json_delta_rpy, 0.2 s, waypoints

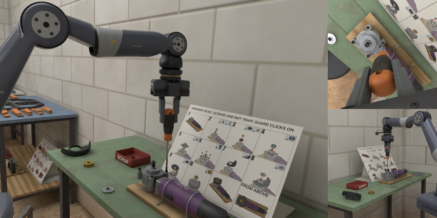R 610 88 250, 2 0 -100, 100 -3 2, 31. Camera 348 -617 411, 32 93 -17, 95 -32 6

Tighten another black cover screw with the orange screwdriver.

{"arm": {"position": {"x": 1.4, "y": -0.1, "z": -3.7}, "rotation": {"roll": 0.3, "pitch": 0.4, "yaw": -28.6}, "grip": 0.00}}
